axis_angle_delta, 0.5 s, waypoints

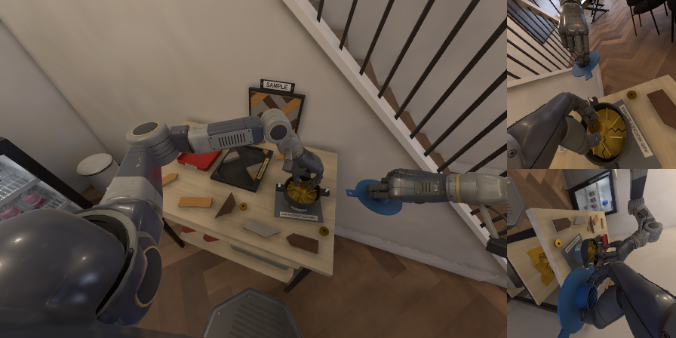R 497 -224 157, 56 13 -82, -22 98 0, 45, tips 15 15 124, 23 75 126, 6 75 125, -10 43 56, -22 42 51. L 485 -11 119, 0 0 -100, -33 94 0, 21, tips 14 -28 124, 24 -65 126, 6 -64 125, -10 -41 60, -21 -40 54. Base. Head 20 47. Camera 108 26 557, 64 24 -73, 34 -94 0

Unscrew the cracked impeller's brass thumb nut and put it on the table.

right position: 0.0 0.0 0.0; gripper: 3.0; thumb: 0.1 2.3 -0.5; index: 0.0 -1.1 -0.2; middle: 0.1 -1.1 -0.3; ring: 0.0 0.0 0.0; little: 0.1 -0.1 0.1
left position: 0.0 0.0 0.0; rotation: 0.00 -0.01 1.00 49.0; gripper: 0.6; thumb: 0.3 -1.4 -0.4; index: -0.1 0.9 -0.2; middle: 0.0 0.6 -0.2; ring: 0.0 -0.1 -0.3; little: 0.0 -0.1 -0.2
base: 0.0 0.0 0.0
head: -0.1 0.0
